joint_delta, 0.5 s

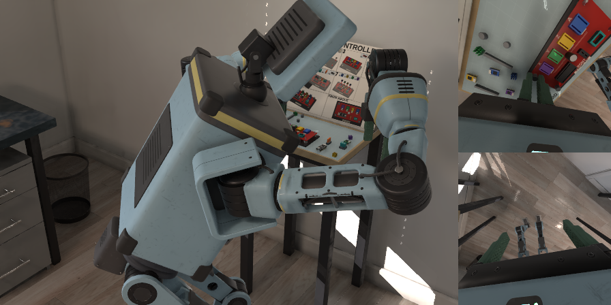R joints 134 31 -65 109 -67 115 -95, 411 -132 1102, 0 0 -100, 0 -100 0, 110. L joints -30 75 64 112 84 -95 -17, 336 561 862, 0 0 -100, -45 -89 0, 11. Torso joints 356. Base. Camera -87 -1296 1757, 11 87 -48, 99 -12 0

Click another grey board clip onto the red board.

L497499488499495514500496 B500500500
